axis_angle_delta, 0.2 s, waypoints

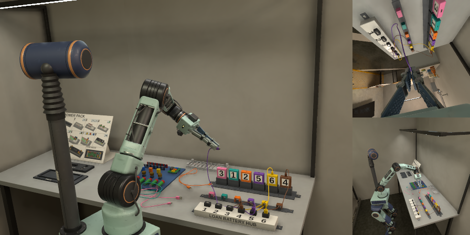R 578 -8 1118, 15 -80 -58, 98 18 0, 5. Base. Camera -644 -840 1644, 74 63 -26, 64 -77 -6

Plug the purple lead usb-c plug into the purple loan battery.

gripper: 0.0
base: 0.0 0.0 0.0
